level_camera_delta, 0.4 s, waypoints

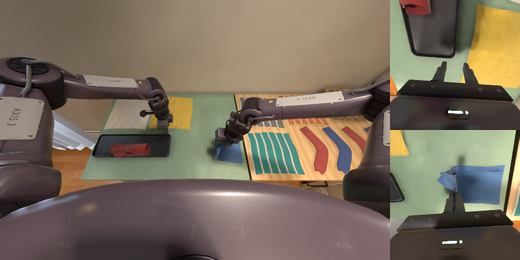R 134 623 278, -18 98 8, 98 18 -7, 3. L -157 635 374, 0 100 0, 0 0 100, 40. Base. Head 0 60. Camera 1508, 0 87 49, 100 0 0

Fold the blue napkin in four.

R503503499500499502497 L500500500 B500500500 E500499
